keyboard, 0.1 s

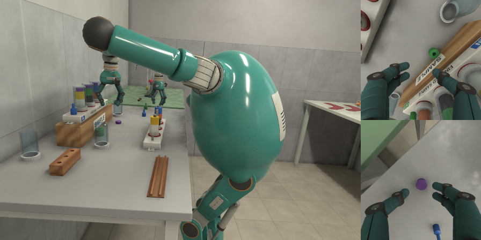R -131 330 1527, 0 100 0, 81 0 -59, 47, tips 0 -33 145, 12 31 147, -12 31 147. L -303 235 1022, -6 99 9, -82 0 -57, 46, tips 0 32 146, 12 -31 147, -12 -31 147. Base. Camera 386, 2 28 96, 100 -7 0

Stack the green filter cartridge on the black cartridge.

R> f1 L> a8 f4 s7 q10 j1
